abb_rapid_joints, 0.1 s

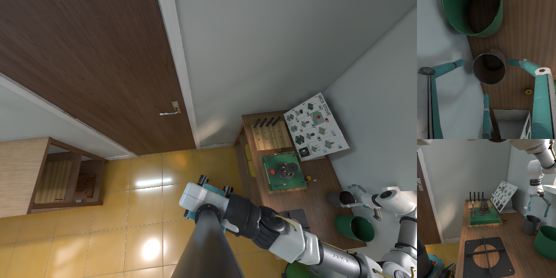R joints 45 96 -66 67 -85 61 76, 367 -793 144, 11 -20 -97, 23 96 -17, 117, tips 0 -65 199, 56 33 199, -56 32 199. Torso joints 437. Base. Camera 31 8 1137, 34 15 -93, 39 -92 -1
MoveAbsJ [45.1,96.0,-66.2,66.9,-85.0,60.8,75.7], vmax, fine, tool0;
g_MoveTo 117.4;
Set_thumb [0.0,-65.2,199.5];
Set_index [56.4,32.7,199.5];
Set_middle [-56.3,32.3,199.5];
Set_torso [436.8];
Set_base [0.0,0.0,0.0];

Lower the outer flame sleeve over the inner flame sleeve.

MoveAbsJ [44.4,94.8,-66.9,65.6,-84.7,59.4,75.3], vmax, fine, tool0;
g_MoveTo 118.0;
Set_thumb [0.0,-65.4,199.5];
Set_index [56.7,33.1,199.4];
Set_middle [-56.6,32.4,199.5];
Set_base [0.0,-0.1,0.0];
